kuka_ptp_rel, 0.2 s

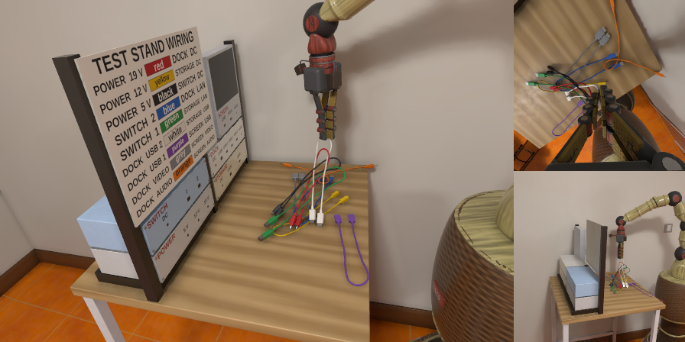R joints 32 -1 25 98 1 61 -168, 448 -258 198, -3 4 -100, -71 -71 0, 3. Torso joints 115. Base. Camera 515 573 549, 14 -87 -48, -99 -10 -10

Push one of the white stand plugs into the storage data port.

PTP_REL {A1 -2.10, A2 -0.41, A3 -1.24, A4 -0.93, A5 0.08, A6 2.54, A7 2.10}
GRIP(0.2)
